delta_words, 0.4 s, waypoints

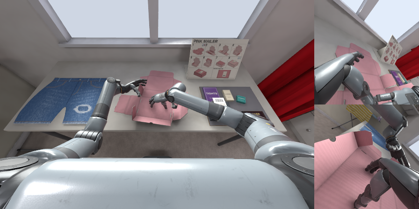R 11 653 391, -2 100 3, -98 -2 20, 90, tips 18 -7 124, 28 96 125, 6 102 124, -17 100 121. L -93 582 494, 94 25 -24, -19 -21 -96, 96, tips 17 37 106, 32 -129 106, 6 -131 107, -21 -131 104. Base. Camera 669, 0 85 53, 100 0 0

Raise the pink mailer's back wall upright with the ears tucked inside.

R right 4 down 16 near 2 tipnear 1 close 15t499508502i500498501m500499501r500500500 L left 10 up 20 near 30 tipaway 0t500500500i500500500m500500500r500501500 B500500500
